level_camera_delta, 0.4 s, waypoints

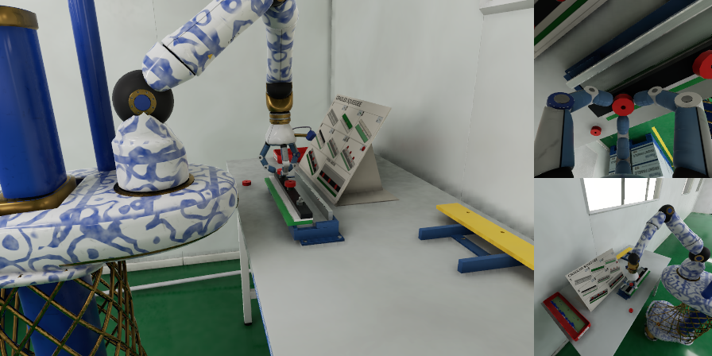R 31 330 1072, 0 100 0, -77 0 -64, 34, tips 0 -24 133, 22 12 133, -22 13 133. Base. Camera 406, -1 30 95, 100 4 0

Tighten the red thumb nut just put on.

R500501500501425500493t500500500i498499499m507496500
